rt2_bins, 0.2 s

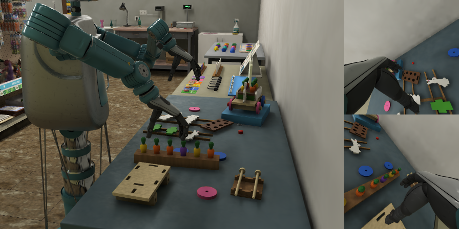R 360 -407 991, -7 1 -100, 100 -3 -7, 91, tips 15 -7 124, 24 97 126, 6 101 125. L 471 -41 1093, 0 0 -100, -100 0 0, 96, tips 15 12 123, 21 -106 124, 4 -106 125. Base. Camera 267 -1420 1403, 11 94 -32, 99 -11 0

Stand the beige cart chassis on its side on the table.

0 127 110 118 133 159 116 71 128 134 128 128 123 128 128 123 128 128 128 128 128 128 128 0 128 128 128 128 128 128 128 128 128 128 128 128
